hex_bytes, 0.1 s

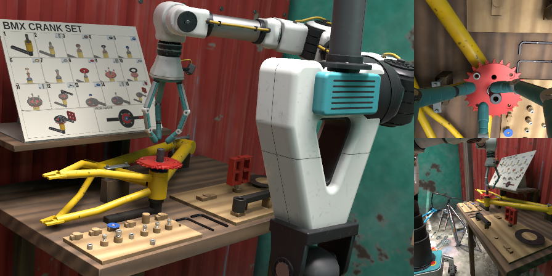R -77 347 1506, 0 100 -1, 30 0 -95, 24, tips 0 -18 200, 16 9 200, -16 9 199. Base. Camera 531, 2 22 98, 99 -11 0

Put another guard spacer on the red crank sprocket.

7A49048367F5816890DDB800800800800800800800800800800800800
